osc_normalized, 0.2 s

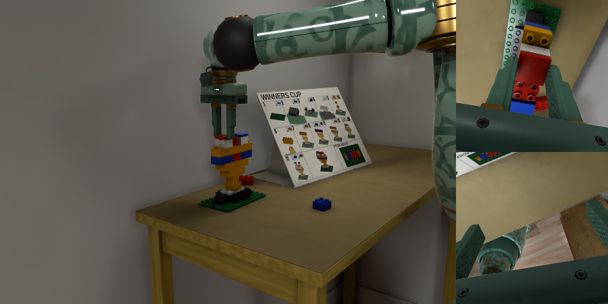R 543 -361 1188, 0 0 -100, 0 -100 0, 110. L 559 301 983, 0 1 -100, 97 26 1, 31. Base. Camera -269 876 1134, 80 -57 -19, -58 -81 -2

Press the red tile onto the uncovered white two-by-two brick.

[0.000, 0.000, 0.000, 0.000, 0.000, 0.000, -1.00, 0.002, -0.005, -0.022, 0.007, 0.014, -0.001, 0.62, 0.000, 0.000, 0.000]
